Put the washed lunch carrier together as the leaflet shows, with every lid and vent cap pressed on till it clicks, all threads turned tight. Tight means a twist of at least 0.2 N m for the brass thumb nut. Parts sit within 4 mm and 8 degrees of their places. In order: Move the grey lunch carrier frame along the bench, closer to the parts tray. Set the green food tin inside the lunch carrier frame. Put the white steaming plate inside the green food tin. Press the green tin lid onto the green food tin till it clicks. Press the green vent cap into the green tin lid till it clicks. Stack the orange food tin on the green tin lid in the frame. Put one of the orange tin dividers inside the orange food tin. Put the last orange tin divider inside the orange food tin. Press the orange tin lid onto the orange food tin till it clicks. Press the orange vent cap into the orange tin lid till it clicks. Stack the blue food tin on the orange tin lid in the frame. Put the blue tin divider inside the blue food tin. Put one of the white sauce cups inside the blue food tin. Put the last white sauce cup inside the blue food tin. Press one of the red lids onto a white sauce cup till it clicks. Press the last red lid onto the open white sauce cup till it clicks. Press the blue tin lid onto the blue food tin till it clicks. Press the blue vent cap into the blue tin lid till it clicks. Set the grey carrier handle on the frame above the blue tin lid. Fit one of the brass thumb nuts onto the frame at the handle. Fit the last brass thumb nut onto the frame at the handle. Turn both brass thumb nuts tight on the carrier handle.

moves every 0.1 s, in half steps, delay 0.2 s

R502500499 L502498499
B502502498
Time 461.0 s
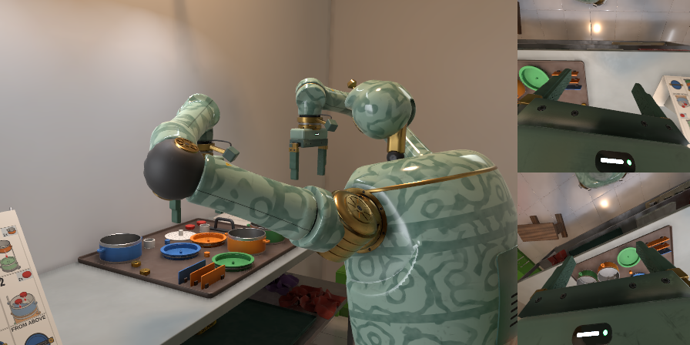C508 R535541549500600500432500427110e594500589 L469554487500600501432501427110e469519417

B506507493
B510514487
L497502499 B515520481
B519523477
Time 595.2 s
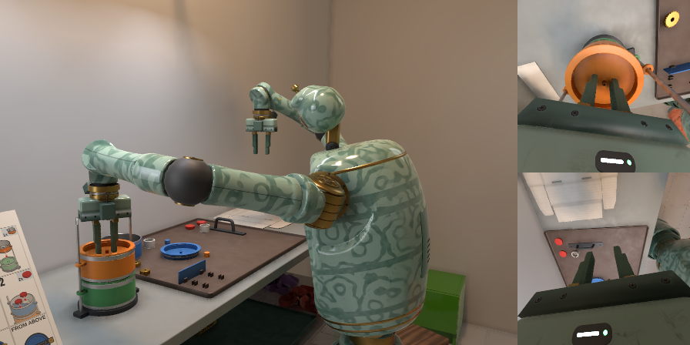C508 R505537665500600500594500465036e567516679 L412580503500600499587500549023e468530457

hold
hold
hold
hold
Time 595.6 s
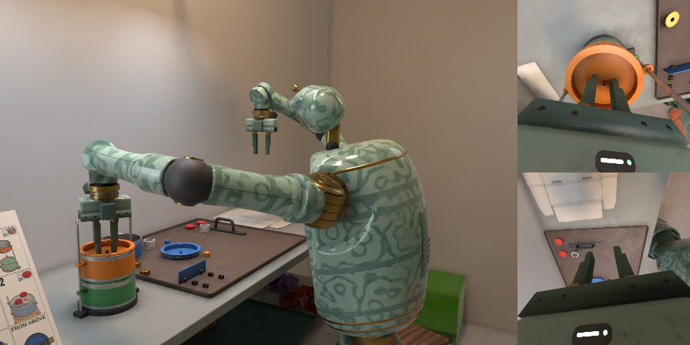C508 R505537665500600500594500465036e567516679 L412580503500600499587500549023e468530457

hold
hold
hold
hold
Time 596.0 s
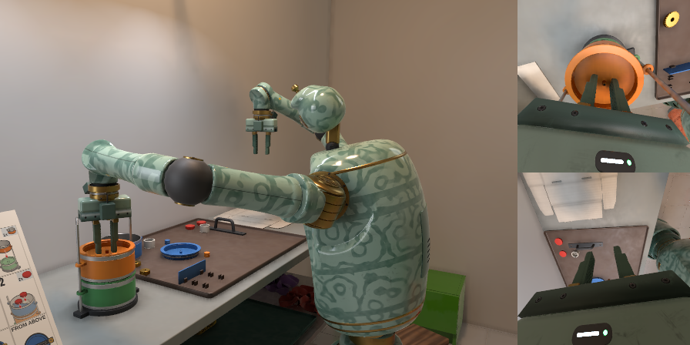C508 R505537665500600500594500465036e567516679 L412580503500600499587500549023e468530457

hold
hold
hold
L507476496
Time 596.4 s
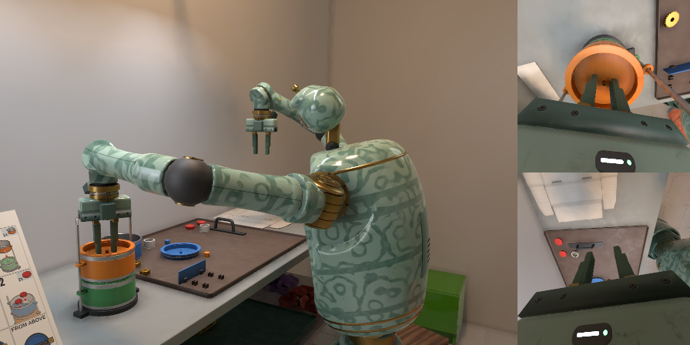C508 R505537665500600500594500465036e567516679 L412580503500600499587500549023e468530457

L518452490
L548446476
L575456468500504500512
L579476496500524500500
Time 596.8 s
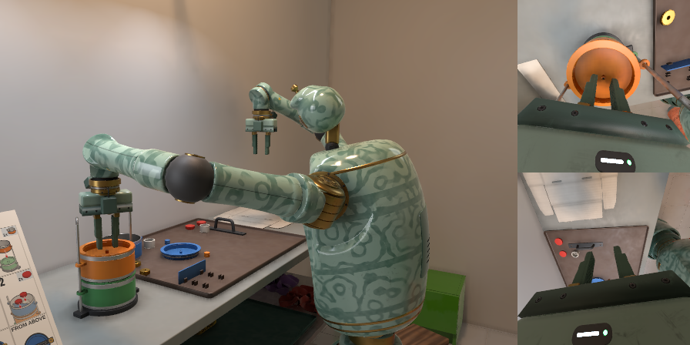C508 R504537665500600500594500465036e567516679 L414575502500600499587500549024e469528456

L569496537500544498500
L554510575500558498500
L544518595500566498500
L539520600502566498500
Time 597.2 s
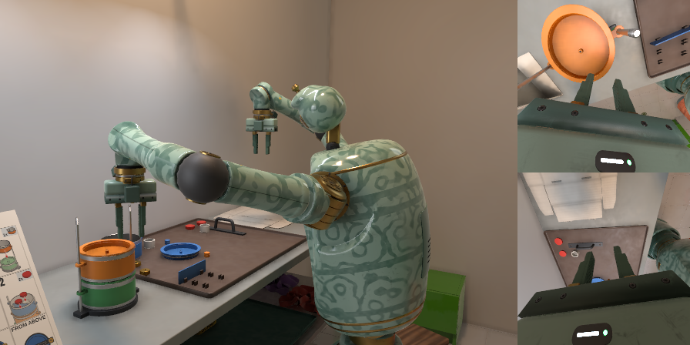C508 R505537665500600500594500465036e567516679 L429570502499600499594501533036e476527448

L539520602502568500500
L541520602502568500500
L541520602502566498500
L540520604502566498500
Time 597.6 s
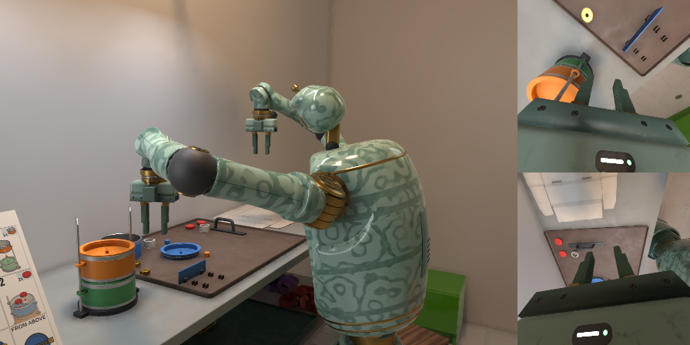C508 R505537665500600500594500465036e567516679 L438574523499600499599501483036e469525458

L539522602502568500500
L539522602502568500500
L539520602502566500500
L539520602502566500500
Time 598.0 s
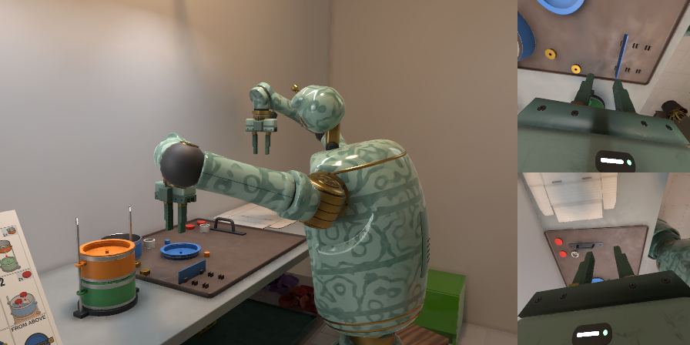C508 R505537665500600500594500465036e567516679 L447579546499600499578500437036e462524475

L539520602502568500500
L539526598502568498500
L535534589502564500500
L527554572502548500500
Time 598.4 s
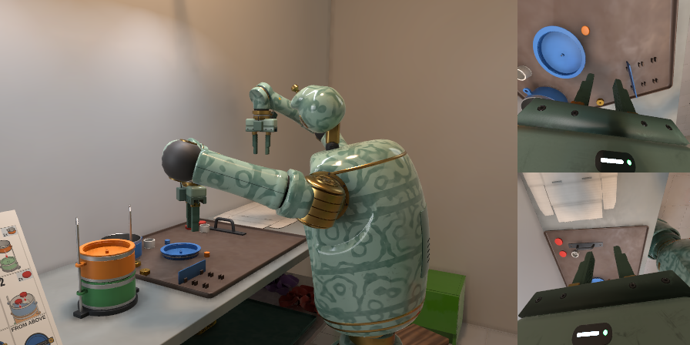C508 R505537665500600500594500465036e567516679 L455583568499600500537500407036e459525496

L519570553500532500500
L512566528
L504552511502504500500
L502528502
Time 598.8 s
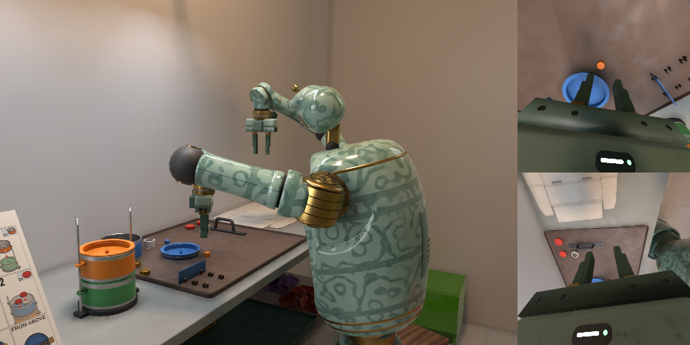C508 R505537665500600500594500465036e567516679 L461595584500600499501499400036e460530512

L502508500
hold
hold
hold
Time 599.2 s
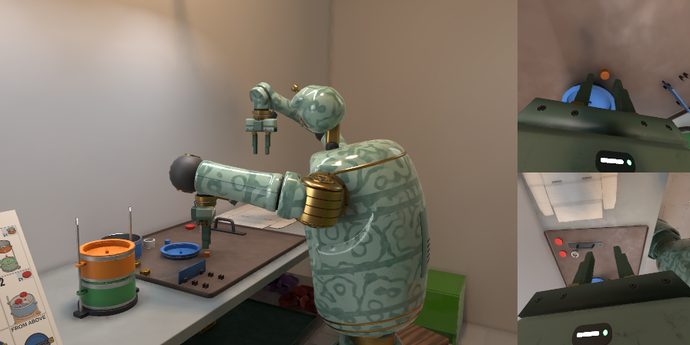C508 R505537665500600500594500465036e567516679 L462602585500600500499500400036e459535514

L502514498500500502500
L503530495
L504532497
L504528497
L502516500
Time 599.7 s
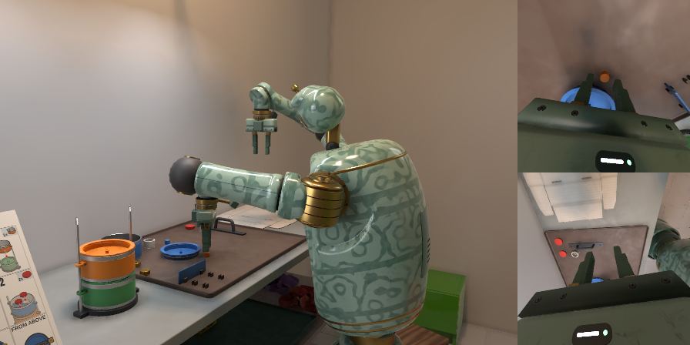C508 R505537665500600500594500465036e567516679 L462605585499600500499500400036e459537514

hold
hold
L502500498500500500464
hold
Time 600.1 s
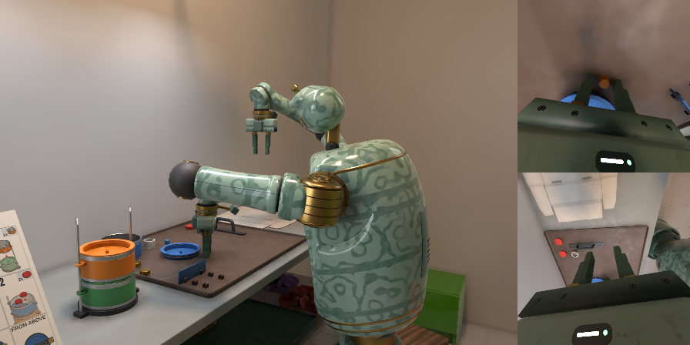C508 R505537665500600500594500465036e567516679 L462609585500600500499500400036e459539514

hold
L500498500
hold
hold
L499472494
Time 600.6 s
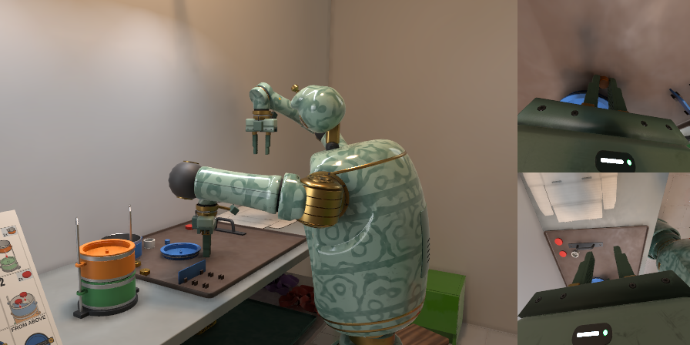C508 R505537665500600500594500465036e567516679 L462609585500600500499500400016e459539514

L495446485500496500500
L485436458500474500500
L476436431500450500500
L471438416500442500500
